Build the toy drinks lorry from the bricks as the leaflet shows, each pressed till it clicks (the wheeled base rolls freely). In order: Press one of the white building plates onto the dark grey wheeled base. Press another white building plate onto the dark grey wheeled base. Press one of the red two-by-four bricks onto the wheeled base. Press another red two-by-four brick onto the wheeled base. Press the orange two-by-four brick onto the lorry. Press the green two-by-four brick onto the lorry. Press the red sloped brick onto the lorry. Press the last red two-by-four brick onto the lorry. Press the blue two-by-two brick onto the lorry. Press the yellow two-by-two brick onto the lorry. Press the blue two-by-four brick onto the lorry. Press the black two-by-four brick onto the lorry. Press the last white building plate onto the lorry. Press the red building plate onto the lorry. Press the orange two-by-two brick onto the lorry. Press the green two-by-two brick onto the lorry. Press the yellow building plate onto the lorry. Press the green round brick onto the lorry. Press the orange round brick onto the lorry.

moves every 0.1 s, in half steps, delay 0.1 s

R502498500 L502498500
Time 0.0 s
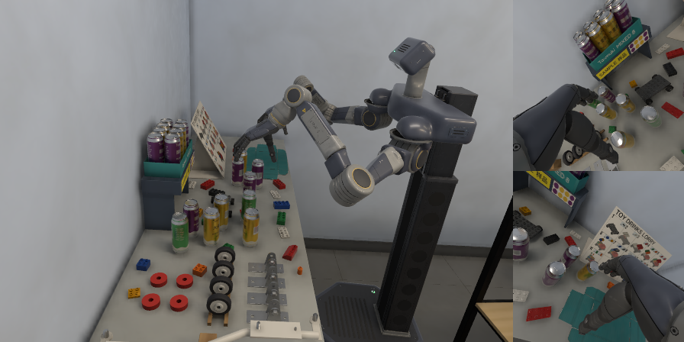C524 R525624631500600500400500508096t515488623i521606624m504606625r487607622l472604602e593614681 L506609517500600500600500492096t515512623i521394624m504394625r487393622l472396602e571604464

Lm500502500
Li498500500m500519499r500511501l500502501
Li496500500m500544485r500542494l502524507
Li495500500m501556462r502564467l506554496
Lm502543456r503553447l507562468
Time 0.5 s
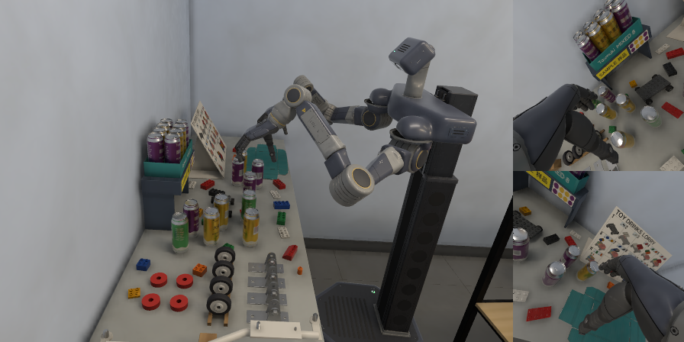C524 R525623631500600500400500508096t515488623i521606624m504606625r487607622l472604602e593614681 L506609517500600500600500492082t515512623i518394624m504437611r488435615l474421609e571603464

Li498500500m502520467r502526452l504540454
Lm501505486l502514464
Lm501502493r500500493
Lt500499500i500501500m500500495r500499497l501499493
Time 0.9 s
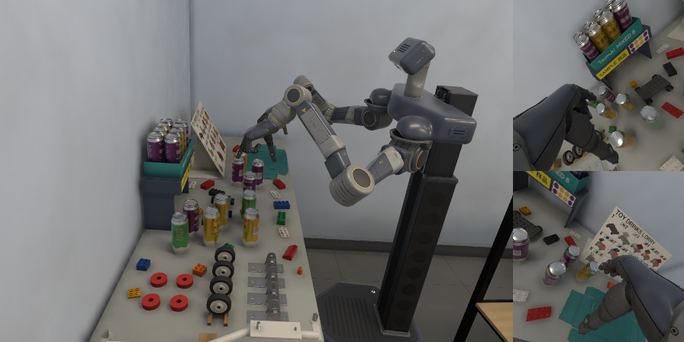C524 R525623631500600500400500508096t515488623i521606624m504606625r487607622l472604602e593614681 L506609517500600500600500492072t515512623i516395624m506457578r490461568l478462564e571603464

L507510515500506500500t500491501i499509501
L516526539500518500500t500488501i500511501
L524542562500530500500t500486500i500515496
L530556582500538500500t500488494i500514490
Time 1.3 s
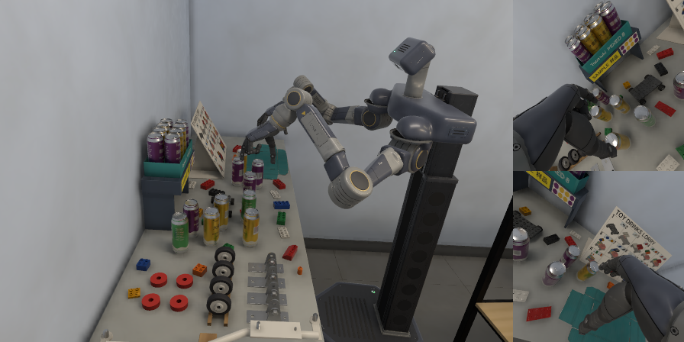C524 R525623631500600500400500508096t515488623i521606624m504606625r487607622l472604602e593614681 L508614524500600500598500480054t515501624i515407625m506456574r490460566l479461559e570608466

L533564591500542500500t500487487i501515483e492542521
L533566593500542500500t501488484i501511487
L533564591500542500500t501490487i501508492
L533566591502542500500i500503498
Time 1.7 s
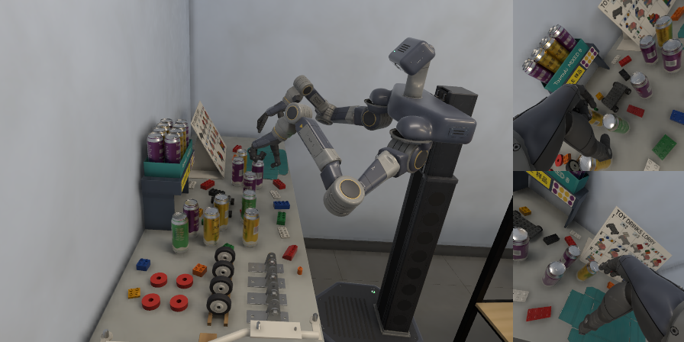C524 R525623631500600500400500508096t515488623i521606624m504606625r487607622l472604602e593614681 L515629545500600499586499450030t516485609i516424608m506456574r490460566l479461559e568617472

L531566592502542500500i500503499
L531566592500542500500t500498500i500501500e489534537
L532568589500542502500t500496499i501503499m500500499r500500499e491530537
L532568587502542502500t500498500i500501500m500500501r500500501e492532541
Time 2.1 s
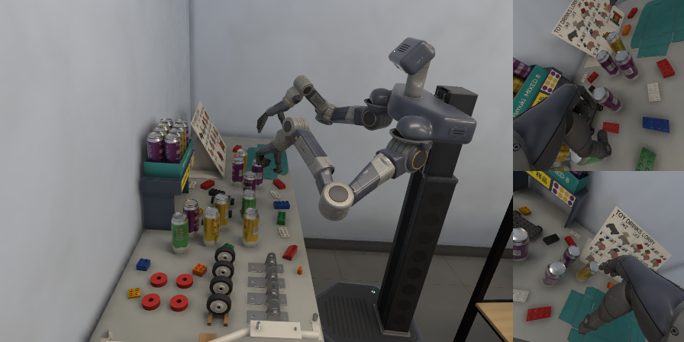C524 R525623631500600500400500508096t515488623i521606624m504606625r487607622l472604602e593614681 L522644565500600499566499425025t516481607i517427607m506456574r490460566l479461559e565625480

L530570588502540500500t500498499i500503499m500500499r501500500e490532547
L530572588502540500500t500500501i500499500m500500501r500500501e491530551
L530574584500540500500e493528553
L530578580500538500500i500498501e495526553
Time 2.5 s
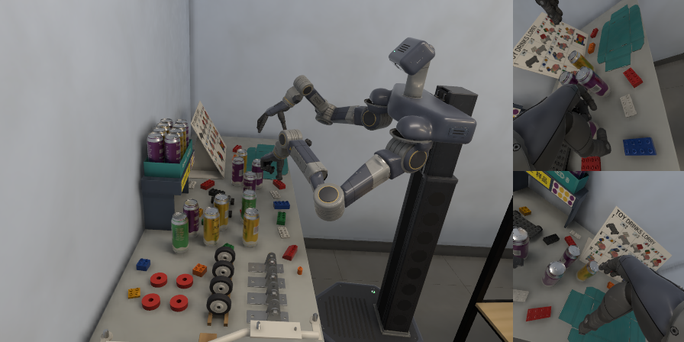C524 R525623631500600500400500508096t515488623i521606624m504606625r487607622l472604602e593614681 L528660585500600499539499408023t516479607i517427607m506456574r490460566l479461559e563632491

L524574562502528500500e500526542
L513566535502516502500
L505542512t500500499
L504516502
